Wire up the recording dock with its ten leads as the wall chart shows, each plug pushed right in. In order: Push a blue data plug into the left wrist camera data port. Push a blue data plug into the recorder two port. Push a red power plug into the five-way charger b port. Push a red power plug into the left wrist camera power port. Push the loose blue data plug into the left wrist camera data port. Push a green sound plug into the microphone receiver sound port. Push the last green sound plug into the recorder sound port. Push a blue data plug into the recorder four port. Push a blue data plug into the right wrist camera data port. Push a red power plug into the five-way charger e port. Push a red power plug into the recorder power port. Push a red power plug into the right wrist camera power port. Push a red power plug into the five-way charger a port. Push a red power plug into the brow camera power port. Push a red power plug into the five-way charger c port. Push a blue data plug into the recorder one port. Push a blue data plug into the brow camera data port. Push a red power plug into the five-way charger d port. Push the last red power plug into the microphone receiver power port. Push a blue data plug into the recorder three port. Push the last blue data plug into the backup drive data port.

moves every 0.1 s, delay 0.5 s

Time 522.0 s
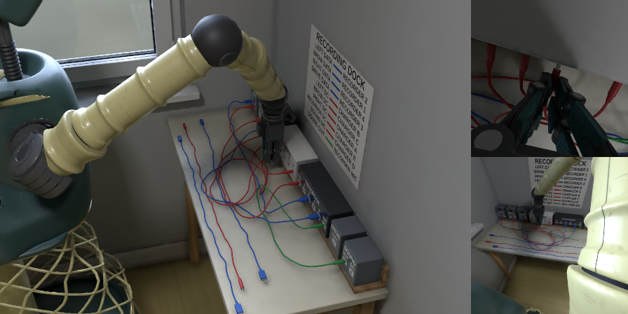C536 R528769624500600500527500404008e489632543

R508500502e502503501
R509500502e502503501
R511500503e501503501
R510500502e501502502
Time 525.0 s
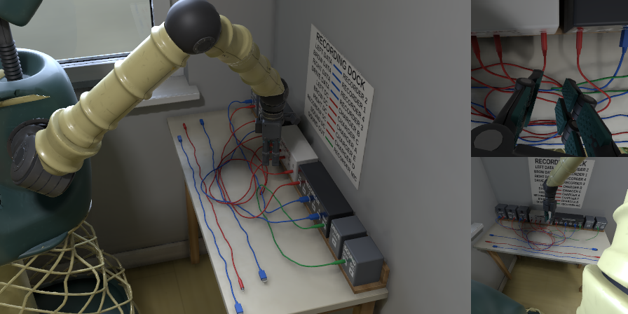C536 R526753599501600500490500400029e478616525

R495499455499518500500
R494500455499518500500
R494500455499519500500
R494500455500519500500e485491482
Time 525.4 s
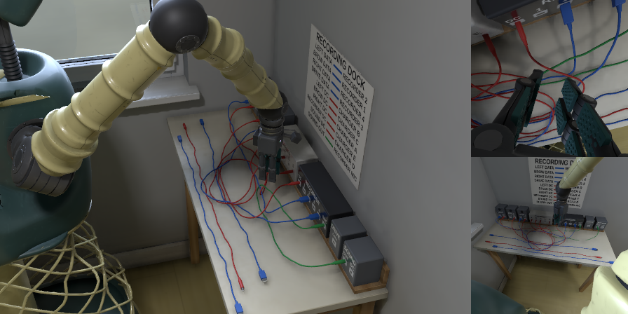C536 R524753579500600501463501407029e472610515

R493500455500518500500e485493481
R493500454499518500500e485493484
R493500454499519500500
R493500455499519500500
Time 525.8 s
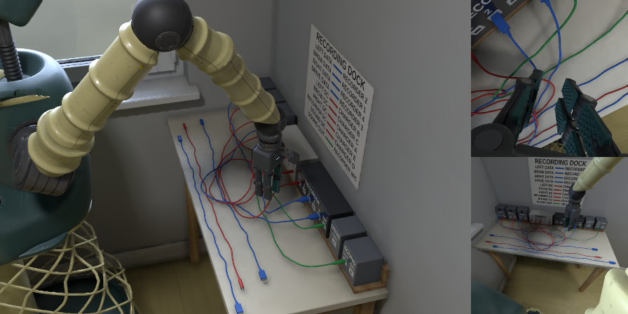C536 R521753559501600500439500421029e465605506

R492502455499518501500
R493505457499517500500e491498488
R495510460499516500500e496501490
R496520471499512500500
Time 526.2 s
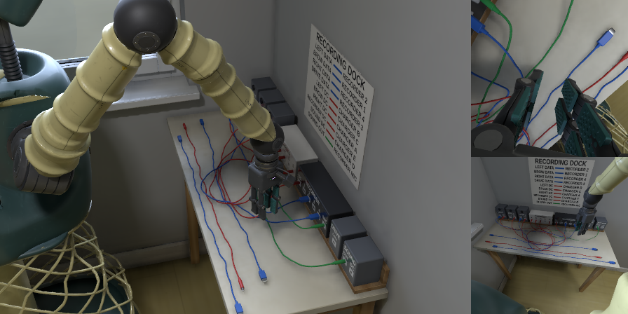C536 R518753540501600501420501441029e458602498

R497529483499507500500
R498533493499503500500
R499532498
R500524500
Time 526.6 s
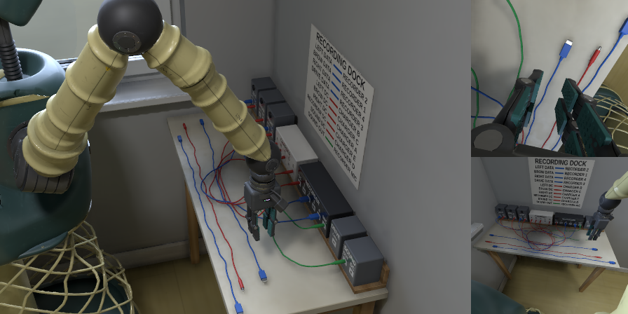C536 R516754520501600501407501464029e452600491

R500516501e514510503
R500509501e508506499
R499506500e505504501
Re502502501
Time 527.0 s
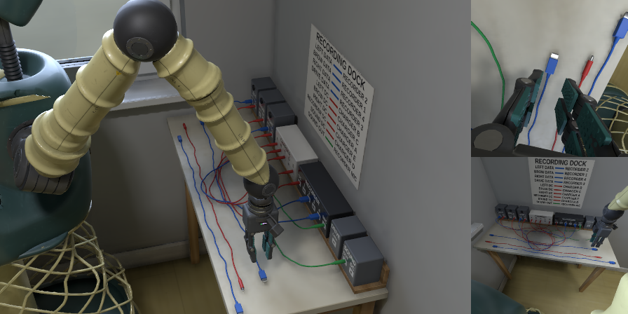C536 R515767514500600500404500473029e458604493

hold
hold
hold
R502507500500501500493
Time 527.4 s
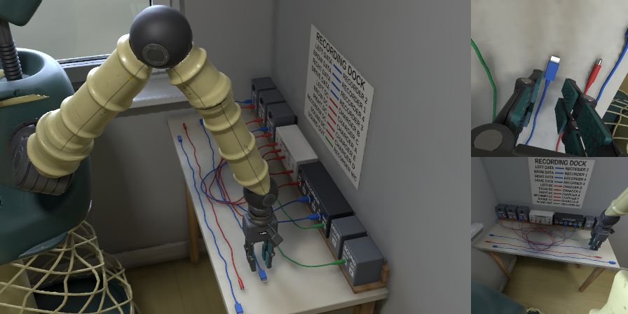C536 R515774514500600500404500473029e465608495

R504513499
R504515499
R501512499
R500508500
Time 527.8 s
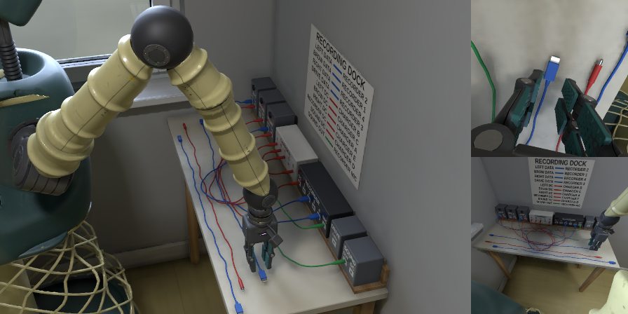C536 R515774514500600500404500473029e466609495

R500505501
hold
R500503500500501500490
R500503500500501500490
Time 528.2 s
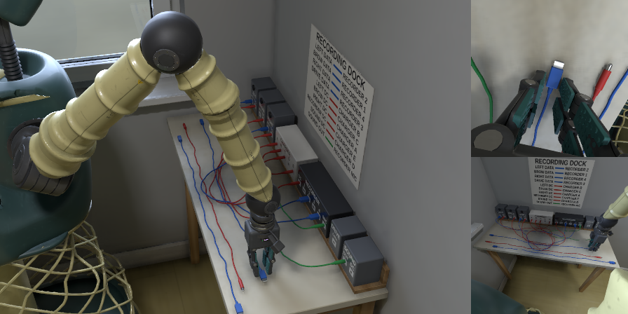C536 R516779513500600500403500474022e469612496

R500503500500500500490
R500503501500500500492
R500503501500500500492
R500503501500500500492
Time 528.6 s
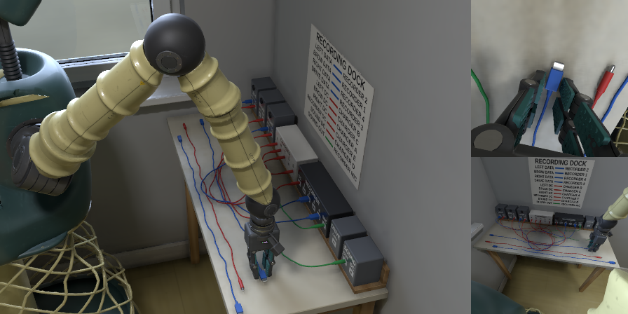C536 R516780513500600500403500474022e471613497

hold
hold
hold
hold
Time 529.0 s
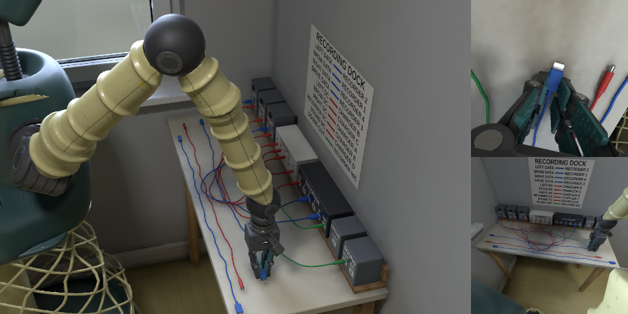C536 R516780513500600500403500475015e471613496

R502494493
R504485486
R504474482500497500500
R503466485500494500500e471485473
R501458499500490500500e467482478
R500455513499486500500e468480488
R501462524499483500500
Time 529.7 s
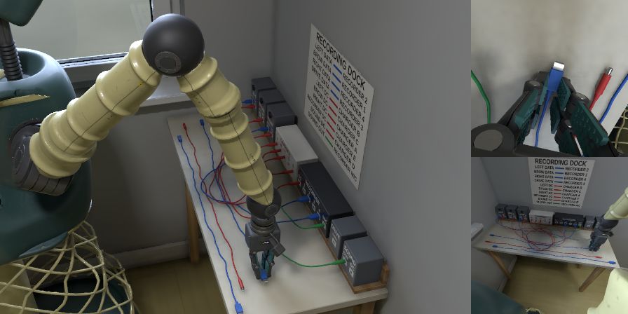C536 R517779511500600500403500475015e470613495

R503474529500481500500
R506486532500481501500
R507494533500481501500
R508498534500481500500e512508501
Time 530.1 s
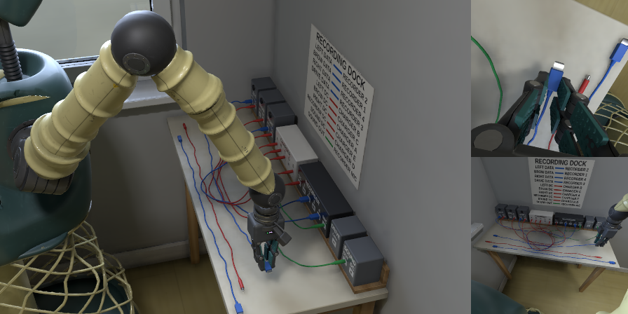C536 R518764508500600501407501464015e458607485

R508499533501481500500e513510500
R508500532501481500500e514509503
R508501532501481500500e514509504
R508500533501481499500e514509505
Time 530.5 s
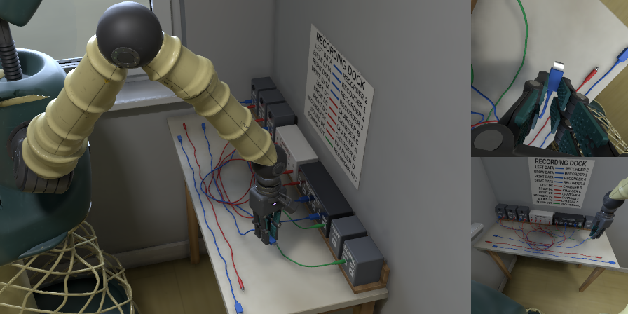C536 R519754520500600500420500440015e453603484

R508499532500482500500e515510506
R508499532500481500500
R508501533501481500500
R508500533501481500500
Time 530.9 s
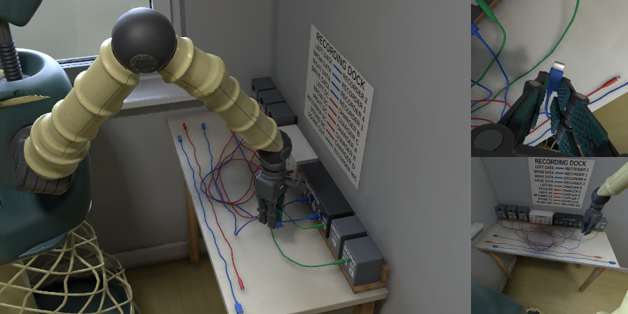C536 R523754534500600500441499419015e458606486

R508500532501481500500
R508500532501481499500e516512508
R508500532500482499500e516512509
R508501532500482500500e516513512
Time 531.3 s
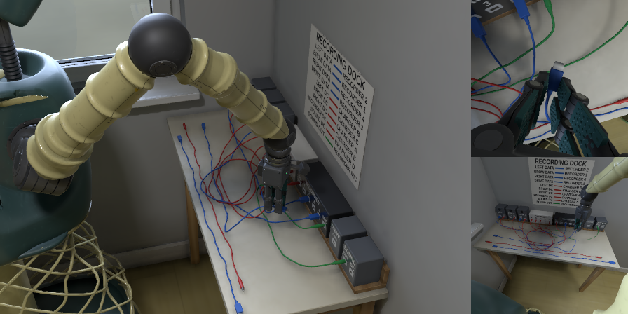C536 R527753548500600499466499406015e465610490

R508505532501482500500e517514514
R508513529501484500500e519516516
R508522524500487499500e520518518
R506529517500491500500
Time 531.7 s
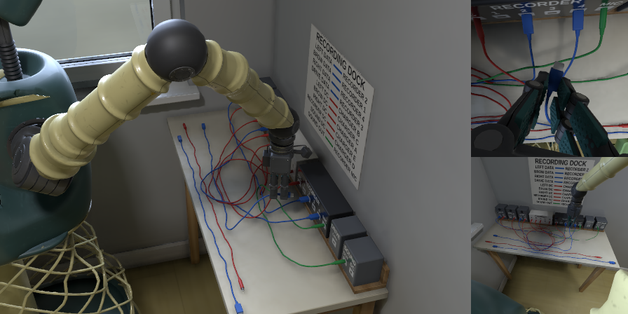C536 R530753562500600500494500400015e472615494

R505530512501495500500
R506523508501498499500
R507513505501499499500
R507505503500499500500
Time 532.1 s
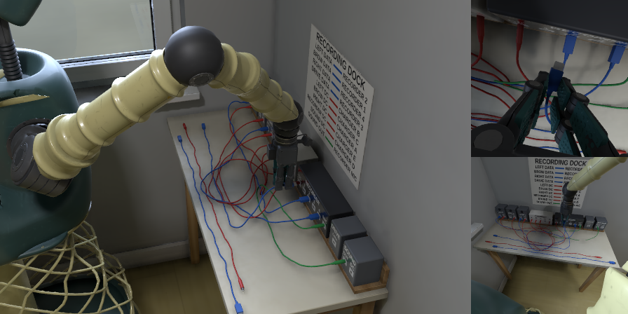C536 R534757575500600500519500402015e480621501

R505501502
hold
hold
R500499500
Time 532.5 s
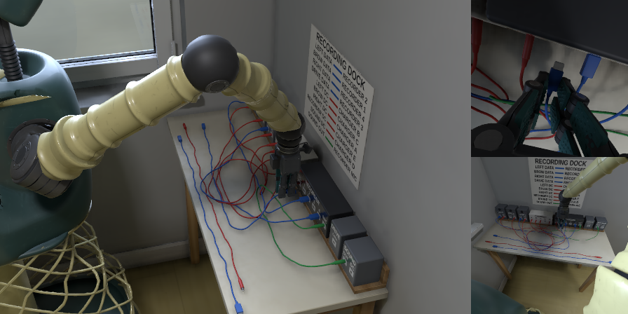C536 R537768580500600500526500404015e487628508

hold
hold
R502500501
R504500501
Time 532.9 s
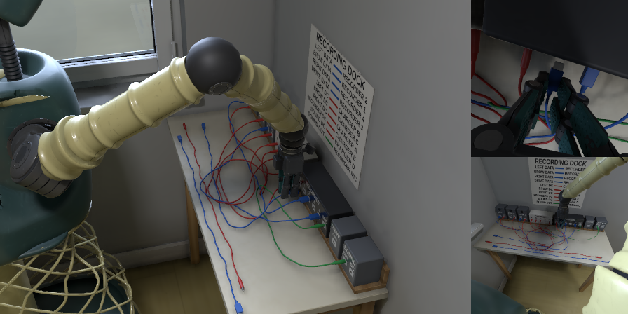C536 R538769581500600500527500404015e488630509

R505500502
R505500502
R505500502
R505500501
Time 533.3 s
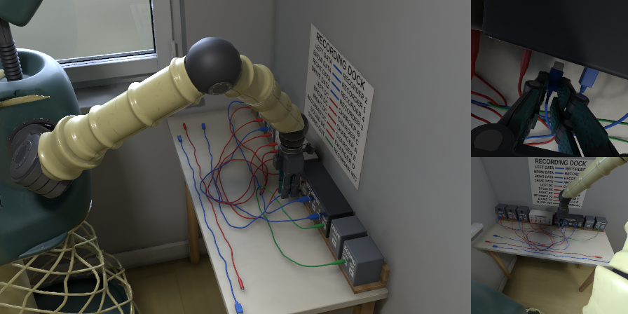C536 R539769581500600500527500404015e488630509

R506500502
R507500502
R508500502
R509501502
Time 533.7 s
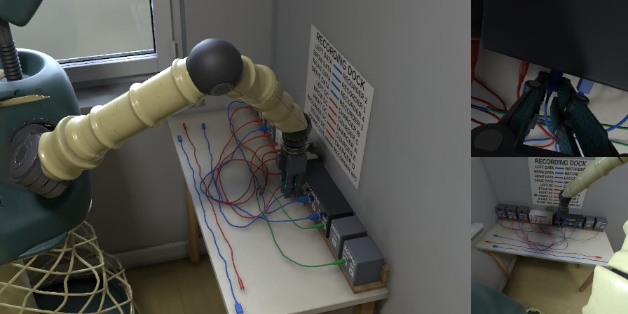C536 R541769581500600500527500404015e489631509

R509501502e502503499
R508500502e502503499
Re501502500
R508501502
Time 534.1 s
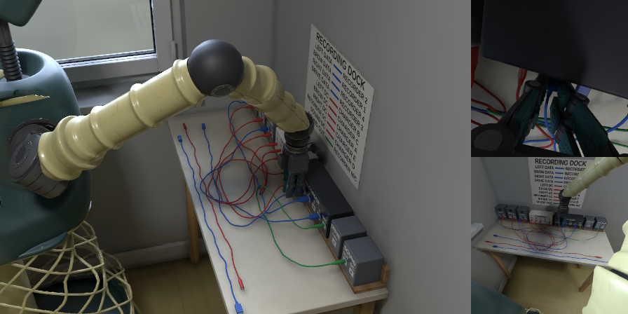C536 R542769582499600500527500404015e490632510

hold
hold
R504500501
R501500500501501498510
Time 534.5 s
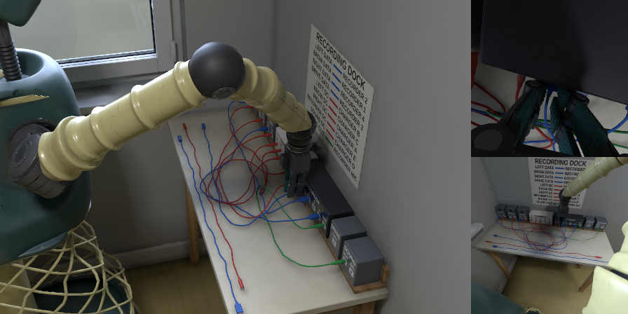C536 R543769582498600499527500404015e491633509

R500500500
R499500500500500499500
hold
R499497500
R497488499
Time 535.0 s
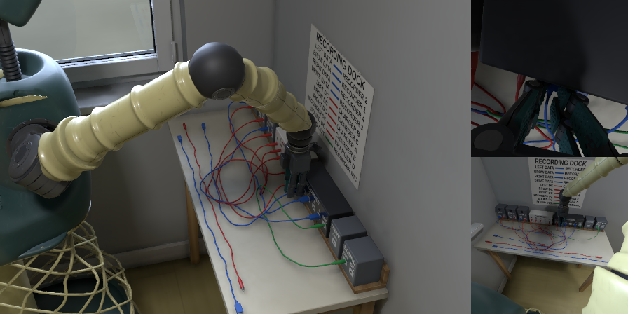C536 R543769582498600500527500404015e490633509

R495478499
R491468500500499500500e487484488
R488466505500497500500e486484489
R483475519500492500500e491488502
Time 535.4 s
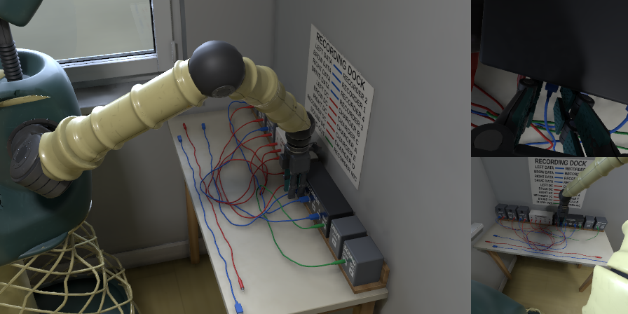C536 R543769582500600500527500404025e490632510

R476487534500487500500e497493515
R473495543499484500500e501497523
R473497545500483500500
R473499545500482501500
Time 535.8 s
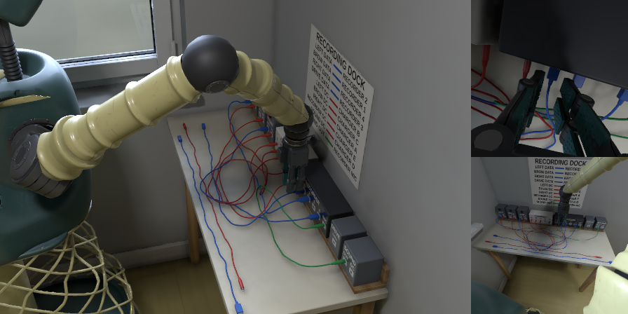C536 R541760581500600500527500404025e486627506

R472499545500482501500e504502528
R472499546500482500500e504503528
R472499546501482500500e503504529
R472499546501483500500e503505530
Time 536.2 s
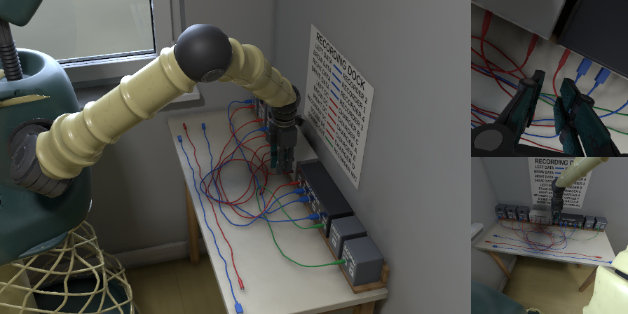C536 R532753594501600500543500410025e484623511

R472500545501483500500
R471500545501482500500
R471500544500482500500e501507531
R471500544500483500500
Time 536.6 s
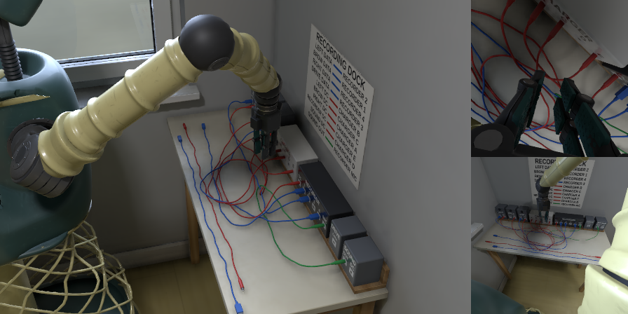C536 R520753613500600499566499425025e485624524

R471501544501483501500
R471500545501482501500e500510532
R470500544501482500500e499511533
R470501543500483500500e497511534
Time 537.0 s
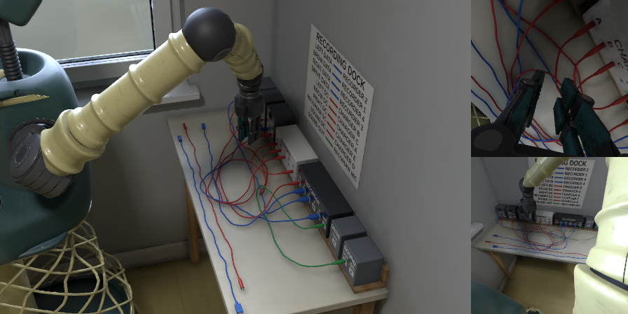C536 R508753633501600500583499445025e485625538

R470501544500483500500e496512535
R470501544501483500500e495513535
R471502543501483500500e494513534
R473506540501484500500e495515534
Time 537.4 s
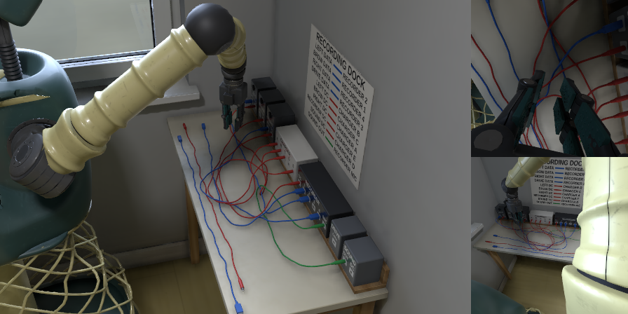C536 R495753652500600500595500468025e485629553

R475512535501486500500e495516532
R483522524501490500500e498518526
R491529513500494500500e501519519
R497532504e503518513
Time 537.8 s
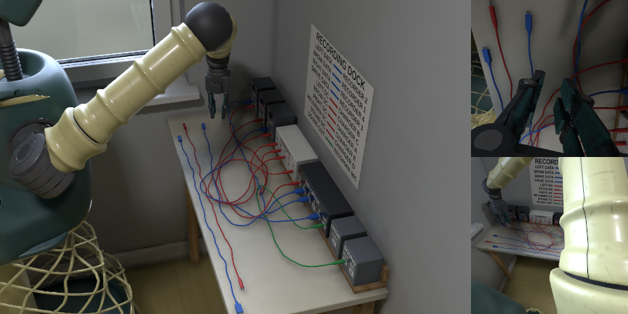C536 R482753671500600499600500494025e483634568

R499531501501500500500e503515510
R500524500e503511506
R500515499e502508504
R500509500
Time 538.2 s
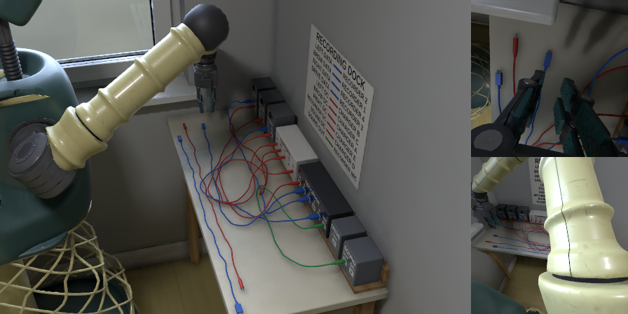C536 R472759685500600500599500514025e481641582

R500506500
hold
hold
hold
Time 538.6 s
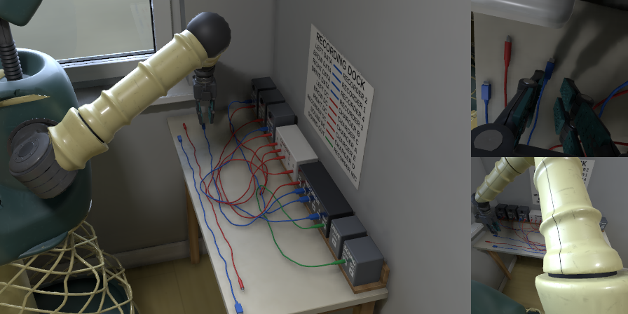C536 R472771687500600500599500516025e482648587

R497506500500499500494
R494512499
R495514499
R498512499
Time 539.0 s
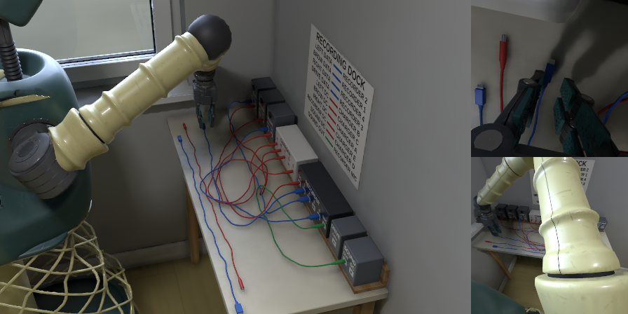C536 R472774687500600500599500516025e482650588

R499509499
R500506500
hold
R500502500500499500500
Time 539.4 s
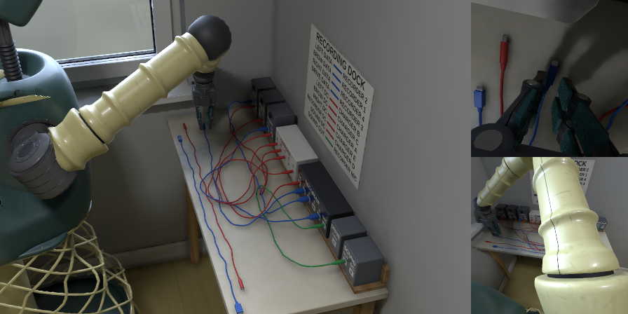C536 R470777686500600500599500517019e482651589

R500502500500499500491
R500502500500500500491
R500502500500500500491
R499502500500500500494
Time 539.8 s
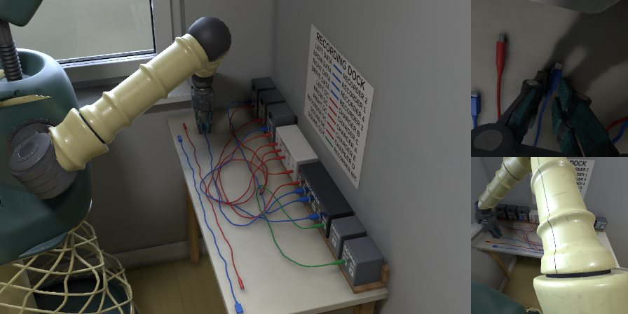C536 R470780686500600500599500517019e482652590

R499502500500500500494
R499502500500500501494
hold
hold
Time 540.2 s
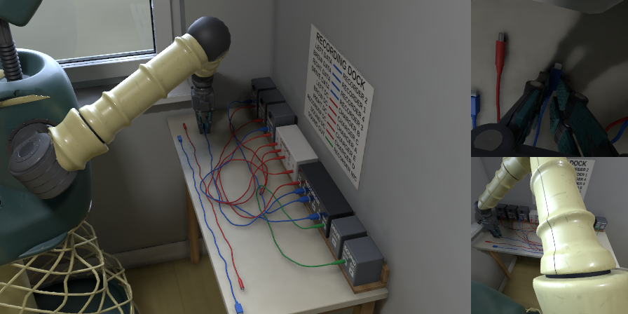C536 R470781686500600500598500518012e482652590

R499492500500501500500e501496496
R499480500500503500500e500490493
R501469500500508500500
R502467500500513500500
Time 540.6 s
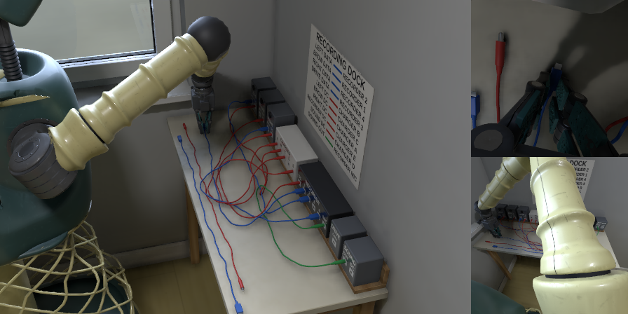C536 R470781686500600499598500518011e482652590

R506473502500517500500
R509483503500518500500
R513492503500518500500e497496500
R515496503500518500500
